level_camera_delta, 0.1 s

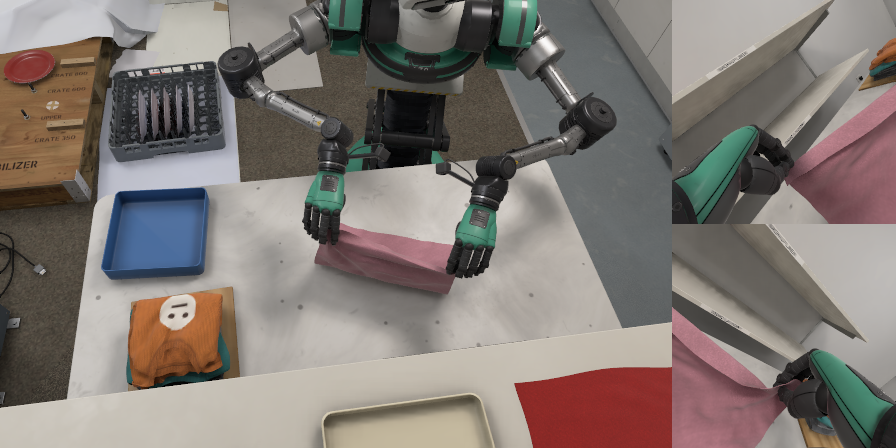R 3 935 555, -8 88 -46, -13 -47 -87, 0, tips 15 51 120, 25 54 125, 4 56 125, -12 51 122, -28 53 109. L 262 938 485, -16 89 -44, 32 46 83, 0, tips 15 -53 119, 23 -55 125, 4 -55 124, -12 -52 122, -28 -54 109. Base. Camera 1093, 1 85 53, 100 -2 0

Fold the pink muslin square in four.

R496514485500500500500t504517489i495484492m501493497r500500500 L495514485499500500500t503485491i497514494m501506498r500500500l500500500
